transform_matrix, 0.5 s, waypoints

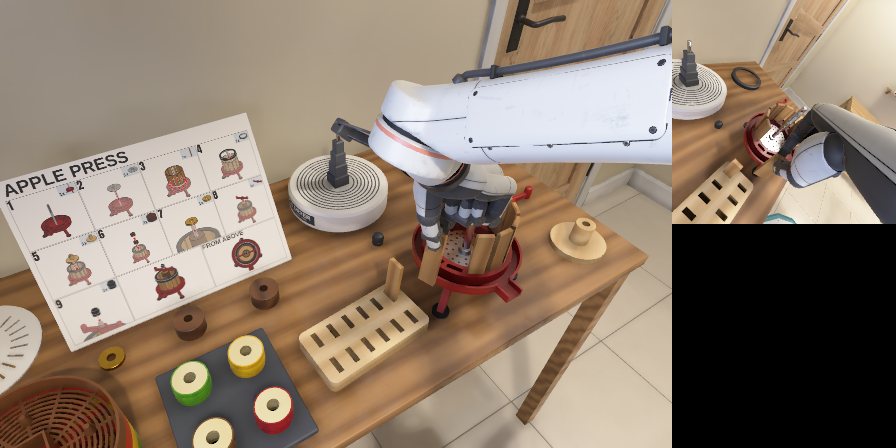R 568 141 211, 0 -1 -100, 63 -78 0, 0, tips 21 54 176, 23 77 178, 9 62 91, -14 58 81, -31 59 73. Base. Camera 95 372 711, 72 -11 -69, -15 -99 0
matrix: 0.776 0.631 -0.001 0.568 0.631 -0.775 -0.005 0.141 -0.004 0.003 -1.000 0.211; gripper: 0.000; thumb: 0.021 0.054 0.176; index: 0.023 0.077 0.178; middle: 0.009 0.062 0.091; ring: -0.014 0.058 0.081; little: -0.031 0.059 0.073
base: 0.000 0.000 0.000

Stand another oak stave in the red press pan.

matrix: 0.690 0.723 0.017 0.598 0.724 -0.690 -0.011 0.084 0.003 0.020 -1.000 0.218; gripper: 0.001; thumb: 0.023 0.072 0.170; index: 0.026 0.061 0.172; middle: 0.009 0.064 0.089; ring: -0.014 0.060 0.080; little: -0.030 0.059 0.073
